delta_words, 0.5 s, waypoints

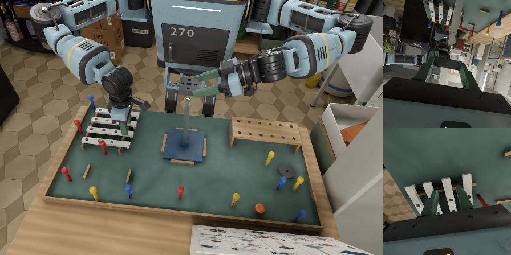R -187 712 620, 0 100 2, -7 2 -100, 40. L 51 485 590, -91 41 5, -6 0 -100, 57. Base. Camera 1630, 5 75 66, 100 -7 0

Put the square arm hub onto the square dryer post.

R right 0 tipaway 0 L down 10 tipaway 0 close 13 B500500500
